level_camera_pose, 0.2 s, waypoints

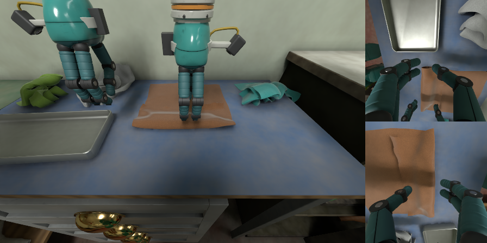R 14 168 238, 0 100 0, 0 0 -100, 57, tips 0 -38 145, 12 36 147, -12 36 147. L -159 139 235, 0 100 -8, 0 8 100, 23, tips 0 21 146, 12 -19 147, -12 -19 146. Base. Head 0 43. Camera 1049, 0 68 73, 100 0 0
R503542310500600500500500400057t500500500i500500500m500500500 L460535309500600492500508600023t500500500i500500500m500500500 B500500500 E500500

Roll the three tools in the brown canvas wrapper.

R500544310500600500500500400058 Li500499500
